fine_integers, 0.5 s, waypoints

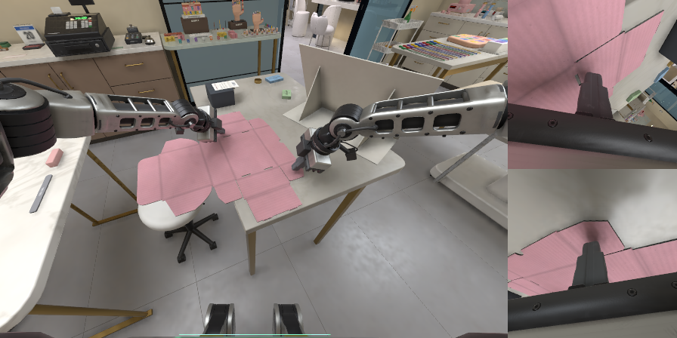R 487 -132 28, 23 31 -92, -97 -1 -24, 0. L 669 125 28, 62 -31 -72, 76 0 65, 0. Base. Head 0 49. Camera 118 0 435, 66 0 -75, 0 -100 0
48678,-13226,2753,-19875,18998,715,0,66909,12502,2792,17999,15976,3656,0,0,0,0,12,8497

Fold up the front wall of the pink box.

48678,-13226,1153,-19870,19045,770,0,66909,12502,1192,17998,15959,3691,0,-44,-1,0,10,8494
